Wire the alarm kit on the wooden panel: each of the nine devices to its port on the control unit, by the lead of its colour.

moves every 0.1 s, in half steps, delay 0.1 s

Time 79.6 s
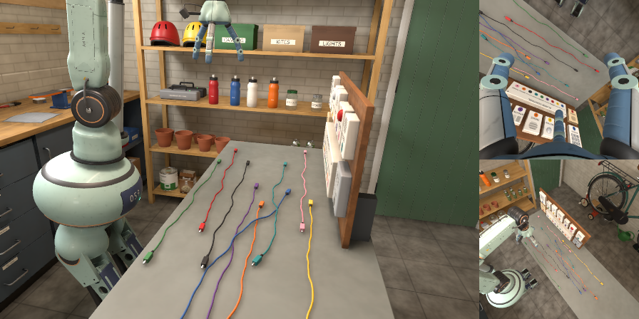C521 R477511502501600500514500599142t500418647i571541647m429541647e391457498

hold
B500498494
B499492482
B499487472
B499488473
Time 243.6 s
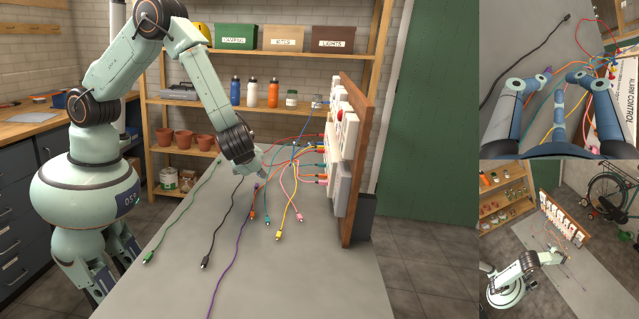C521 R509596482520561577591460508025t500479647i518510646m482511646e450492462

R501534502
R501518502
hold
R500500500
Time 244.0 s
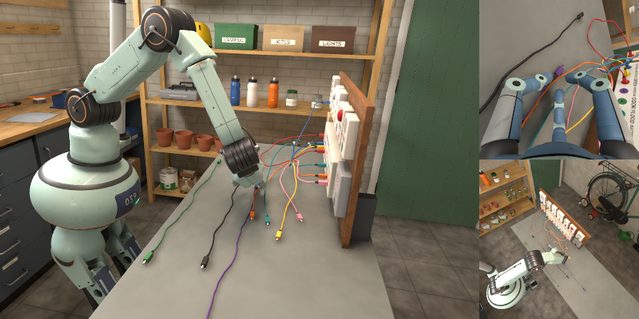C521 R509602483517562577591461511025t500479647i518510646m482511646e452495461

hold
hold
R503500508
R506502518500498500500
R507504527
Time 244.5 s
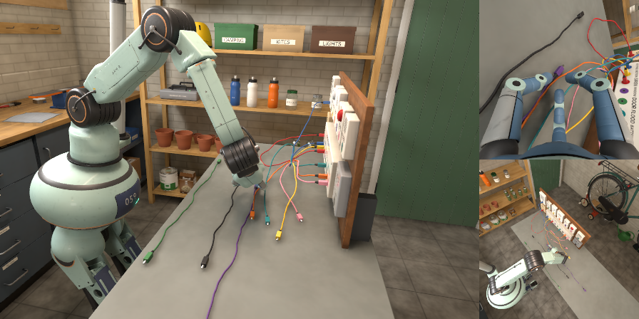C521 R509602484517562577591461511025t500479647i518510646m482511646e453495462

R510506532499498498500
R512506538499496498500
R513508542500496500500
R514514547500496500500
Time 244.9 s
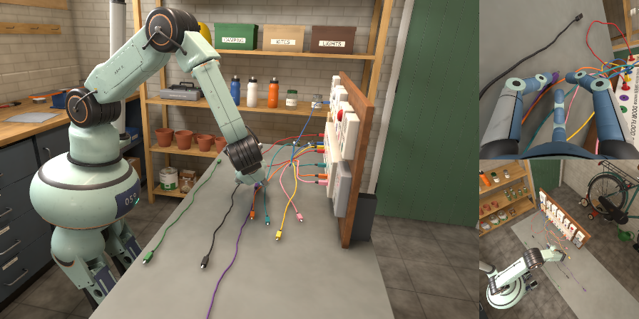C521 R512603491515562577591461514025t500479647i518510646m482511646e455496466

R513520542
R506526523500498500500
R502528499
R498518484
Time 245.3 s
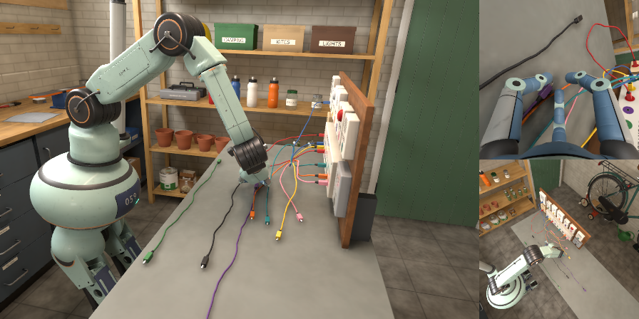C521 R514608498514562577591461515025t500479647i518510646m482511646e459499468

R497506475
R498502477m498498501
R499500481
R499500488500500500500
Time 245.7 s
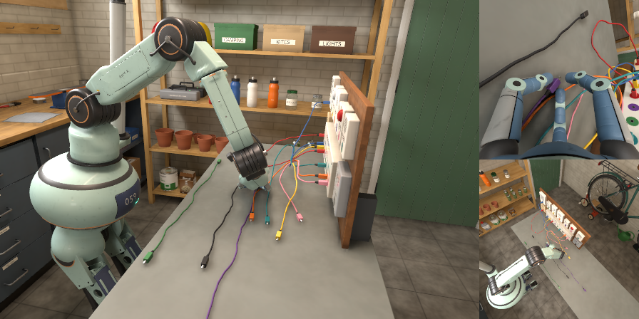C521 R513609494514562577591461515024t500480646i518510646m484511646e458501466

Rm496498501
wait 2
Rm495498501
Rm495498502
Rm494497502
hold
R500502500t500505500i496498500m501495501
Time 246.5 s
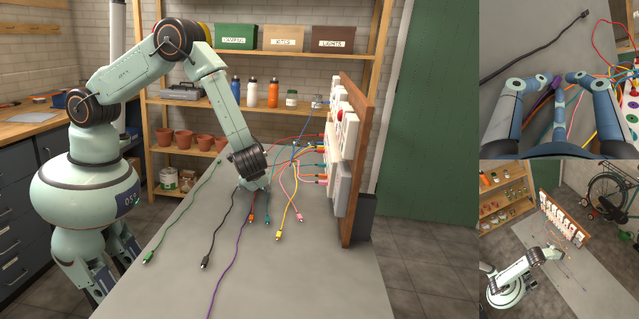C521 R513609493514562577590460515024t500480646i518510646m484511647e458501465

R500504500m503496500
R500506500t500505500i496498500m504496500
Rt500505500i496498500m505496499
R498504501t500505500i496498500m504496500
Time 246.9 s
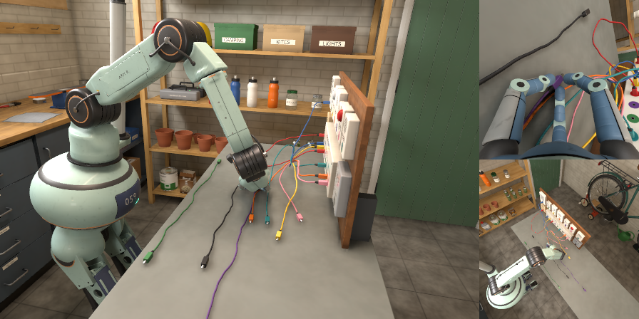C521 R513610493514562577590460515014t500485647i514508646m488509647e459501465

R500506503t500499500i496498500m500498500
R501506502t500498500i496497500
R501506502i496497500
Ri496497500
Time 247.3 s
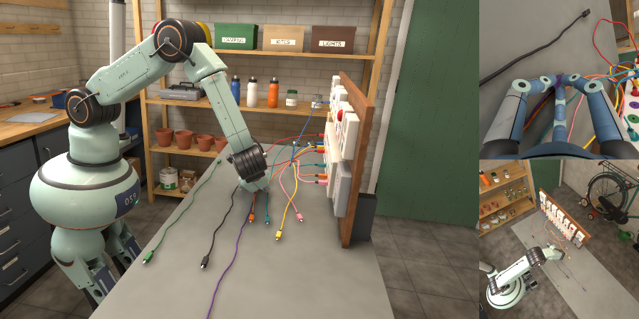C521 R513610493514562577591460515009t500486646i509505647m489509647e459501465

Ri495498500
Ri495498500
Ri495498500
Rt500500501i498499499m501497499
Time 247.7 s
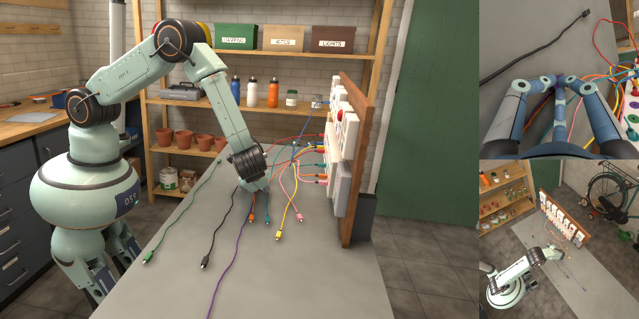C521 R513610493514562577591460515006t500486646i505503648m489509647e459501465

Rt500503499i494497496m505494497
Rt500507497i490494493m510492494
Rt500508496i488493492m511490493
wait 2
R500490500
R501472502
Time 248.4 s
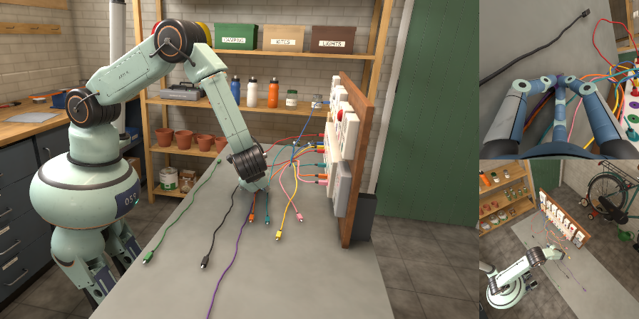C521 R513609493514562577591460515003t500487646i503501646m490508646e458501465

R502454503500508500500t500507497i492496495m509492495
R505442507500518500500t500505498i494497497m508494496
R513438518500532500500
R524442530500542500500
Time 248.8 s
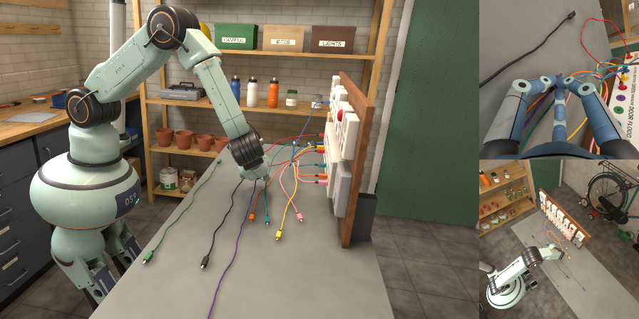C521 R515598495524562575592460503003t500486646i502501646m490508647e452490469

R528452536500546500500i494497496
R531464537500548500500
R533472540500550500500
R531476540500548500500t500507497i493497496m509493495
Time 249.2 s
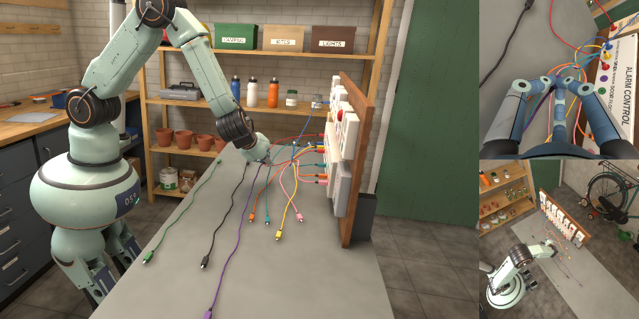C521 R523589503550562561587461469003t500486646i502501645m490508647e444480479

R531478537499546498500t500508496i492496495m510492494
R531480537499546498500t500507497i493497496m509493495
R530484535500544500500t500506497i494497496m508493495
R528486532500540500500t500507497i493496495m509493494
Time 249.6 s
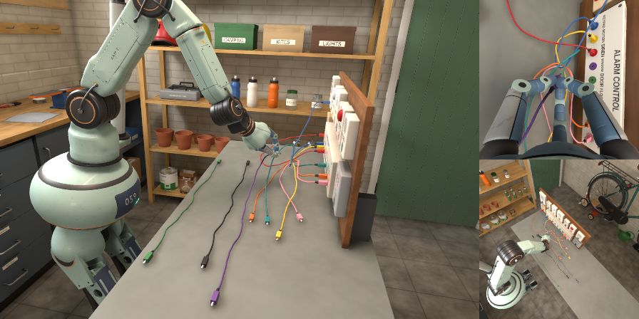C521 R530585510567562541571461442003t500487646i502501645m490508647e439474489

R527488528500534500500t500506497i494497496m508493495
R526490523500532500500
R525492521499530498500
R524494520499528498500i495498497
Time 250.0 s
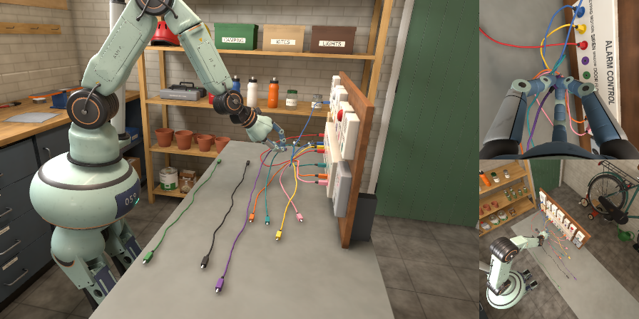C521 R535582516575562524555460427003t500486646i502501645m490508647e438473496

R523496518500526500500
R523496515500524500500
R522498514500522500500
R525500514500522500500
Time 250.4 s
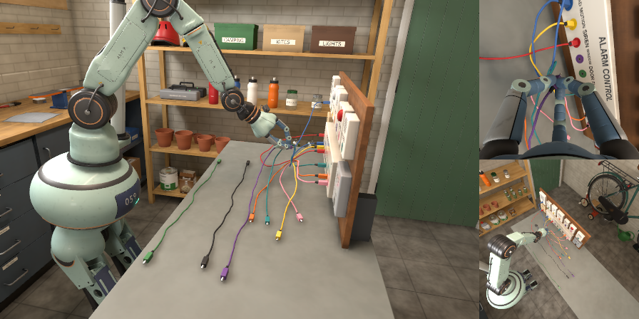C521 R540582519578562510542461418003t500486646i502501645m490508647e440475501

R526500513500524500500
R530502511500524500500
R536508509499526498500
R539514507499530498500
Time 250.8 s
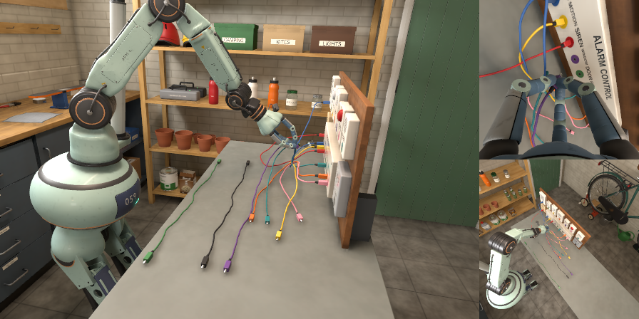C521 R547582521579562496526461412003t500486646i502501645m490508647e444478507

R543522502500530500500i494497496
R543526494500528500500
R536524492500518500500
R525518494
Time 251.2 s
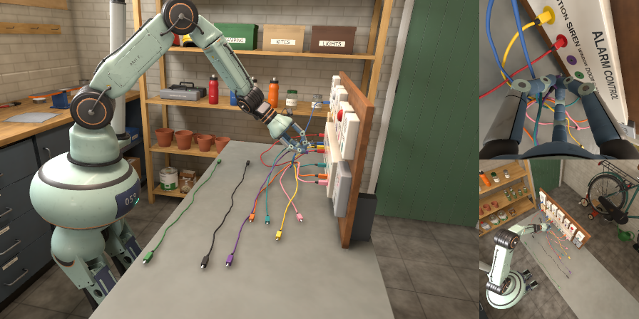C521 R556588521576562481509461409003t500486646i502501645m490508647e452486512

R514508495
hold
R500500500
hold
hold
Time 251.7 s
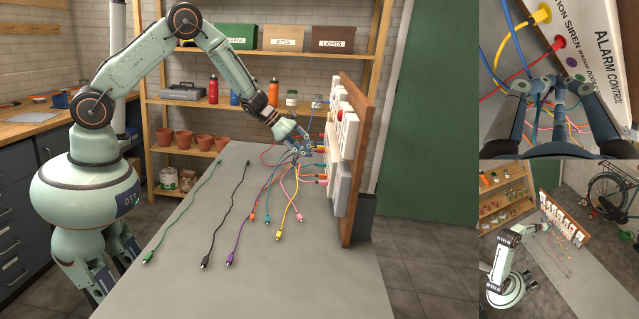C521 R558589520576562481509461409003t500486646i502501645m490508647e453488512

R509498499499502496500
R518498497499502491500
R525500497497502490500
R527500496497502490500
